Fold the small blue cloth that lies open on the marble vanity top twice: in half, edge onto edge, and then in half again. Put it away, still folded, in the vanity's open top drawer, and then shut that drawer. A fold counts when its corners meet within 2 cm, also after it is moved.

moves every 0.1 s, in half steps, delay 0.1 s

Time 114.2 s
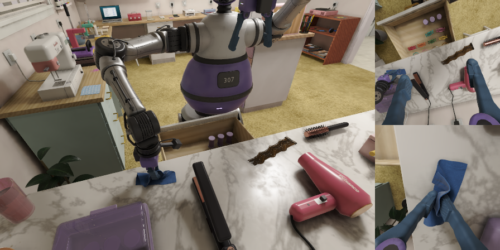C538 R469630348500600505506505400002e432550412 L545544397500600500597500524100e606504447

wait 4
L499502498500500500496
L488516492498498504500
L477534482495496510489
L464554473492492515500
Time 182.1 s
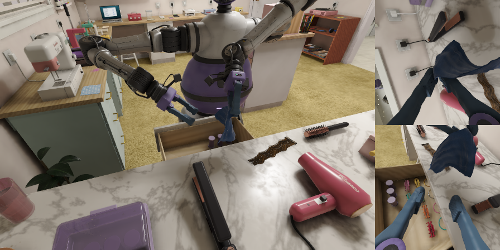C538 R502599387580557482477501403047e400556451 L533585369498553415482583552001e597512441

L502500499500468497500e473536484
L502500499500474497500e477532485
L500502500499480498500e483526489
hold
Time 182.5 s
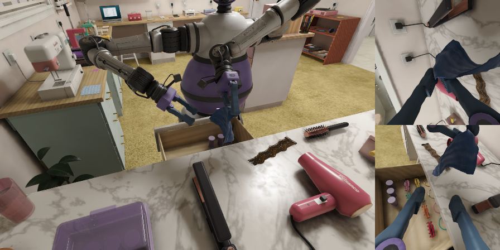C538 R502598387580557482477501403047e400556451 L533585368514553417474583549001e593518439

L500500500500496500500
hold
hold
hold
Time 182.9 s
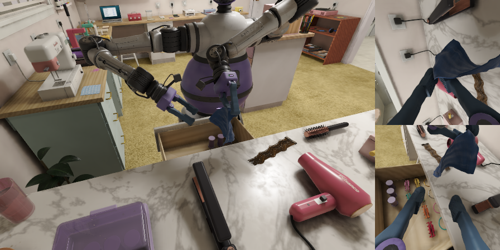C538 R502599387580557482477501403047e400556451 L533585369517553417473584548001e591520438

hold
hold
hold
hold
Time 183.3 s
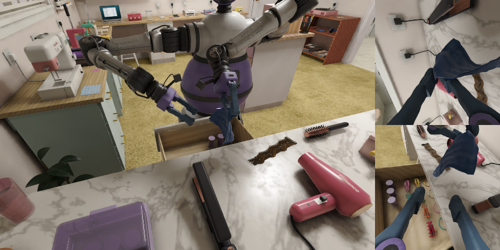C538 R502599387580557482477501403047e400556451 L533585369517553417473584548001e591520438

hold
hold
hold
hold
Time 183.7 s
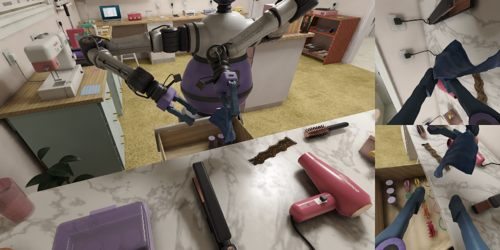C538 R502599387580557482477501403047e400556451 L533585369517553417473584548001e591520438

hold
hold
hold
hold
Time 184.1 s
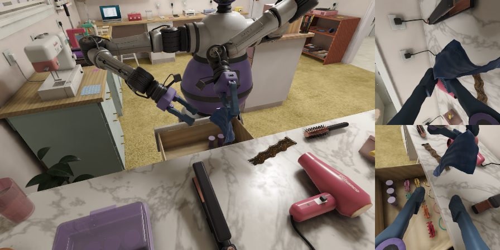C538 R502599387580557482477501403047e400556451 L533585369517553417473584548001e591520438

hold
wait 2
R509496498497492500496
R519492495494482500493
R529492491494474500500
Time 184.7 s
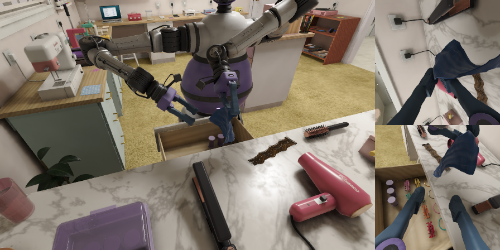C538 R503598387581557483479500402047e400556450 L533585369517553417473584548001e591520438

R531490490494470500491
R529490491493470498500
R528492492493474498500e524494457
R527498495497482500500
